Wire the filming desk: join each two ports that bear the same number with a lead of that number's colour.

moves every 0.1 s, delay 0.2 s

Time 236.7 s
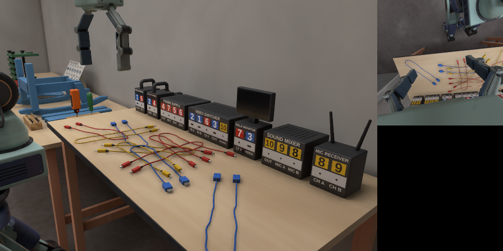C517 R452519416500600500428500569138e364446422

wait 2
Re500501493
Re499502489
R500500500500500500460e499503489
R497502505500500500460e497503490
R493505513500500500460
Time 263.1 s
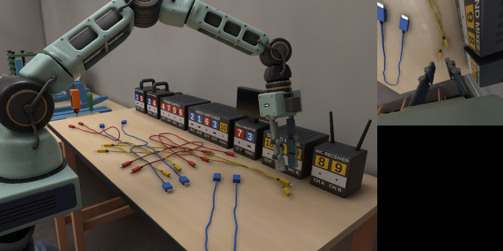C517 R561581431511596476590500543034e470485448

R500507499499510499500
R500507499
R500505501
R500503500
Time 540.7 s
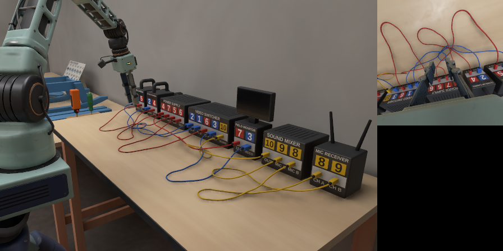C517 R440567556516598513440499580034e407463469

R492496495
R498500499499500501500
hold
hold
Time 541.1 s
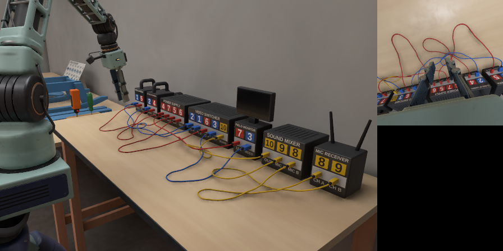C517 R431563549516598512440500580034e404458462

hold
hold
R500500500
hold
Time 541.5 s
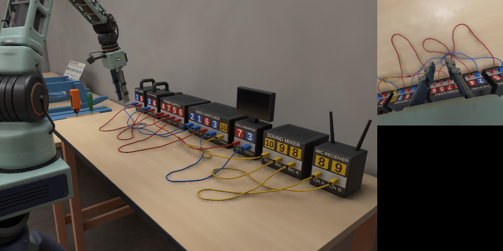C517 R431563549515598512440500580034e404459462

hold
hold
hold
hold
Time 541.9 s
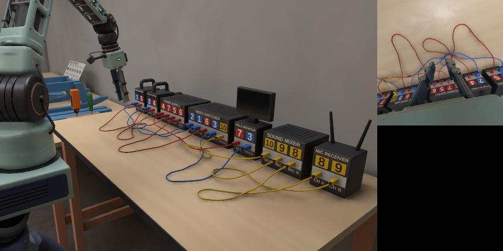C517 R431563549515598512440500580034e404459462

hold
hold
hold
hold
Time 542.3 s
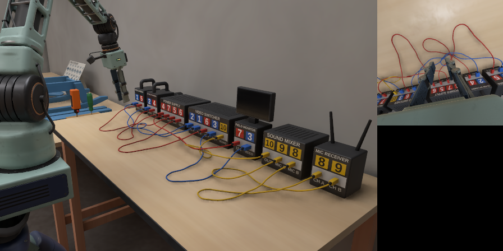C517 R431563549515598512440500580034e404459462

done
